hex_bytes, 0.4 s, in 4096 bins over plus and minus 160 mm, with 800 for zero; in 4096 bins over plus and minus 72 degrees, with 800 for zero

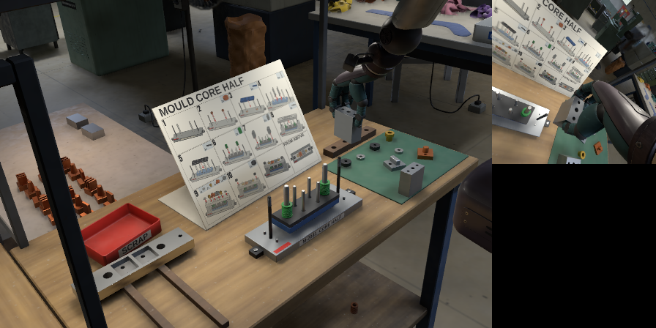R 203 486 1025, 1 100 0, -55 0 83, 51, tips 16 15 124, 21 81 126, 4 82 126, -12 73 121, -28 87 110. Base. Camera 702, -3 50 86, 100 6 0

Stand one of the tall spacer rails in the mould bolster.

8A97F59267FC8037AC9E1800800800800800800800800800800800800800800800800800800
